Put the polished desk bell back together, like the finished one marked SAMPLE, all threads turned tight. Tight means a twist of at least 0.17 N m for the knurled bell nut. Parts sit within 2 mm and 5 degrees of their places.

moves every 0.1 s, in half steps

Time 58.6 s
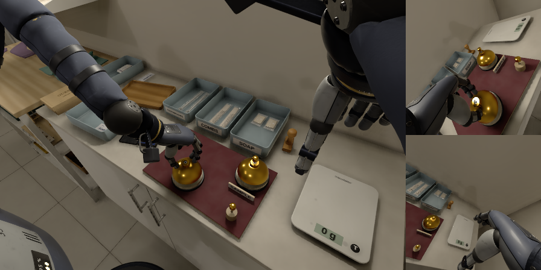C545 R538549298500600500571500571096t515488623i521606624m504606625r487607622l472604602e535541212 L483613339500600500417500444035t515478624i524428625m506429625r490460566l479461560e408514357

L500500498500390500500e576572523
L498502502500386502500e581574512
L498504502500384502500
L498502496500386502500
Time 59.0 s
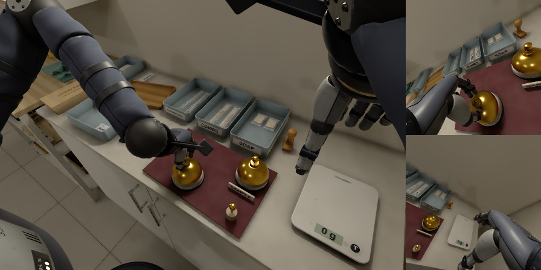C545 R538549298500600500571500571096t515488623i521606624m504606625r487607622l472604602e535541212 L483613339501600500488500401035t515478624i524428625m506429625r490460566l479461560e424527358

L499500494500386502500
L498500496500390502500e551526467
L500502500500428502500
hold
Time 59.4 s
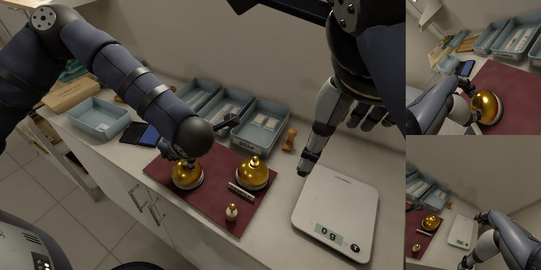C545 R539549298500600500571500571096t515488623i521606624m504606625r487607622l472604602e535541212 L483613338500600500557500418035t515478624i524428625m506429625r490460566l479461560e434531352

L498500500
hold
hold
hold
